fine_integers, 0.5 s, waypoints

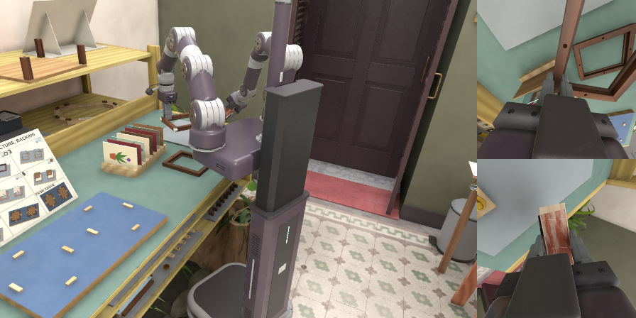R 460 -317 140, 68 -16 -71, 73 23 65, 49. L 504 38 178, -1 0 -100, -98 19 1, 15. Base. Camera -788 947 786, 60 -65 -46, -71 -70 6
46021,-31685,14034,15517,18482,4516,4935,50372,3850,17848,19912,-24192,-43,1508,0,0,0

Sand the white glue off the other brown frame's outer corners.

45688,-16660,14673,8521,20578,11479,4105,50905,4808,18375,9302,-29842,57,26,2,1,0
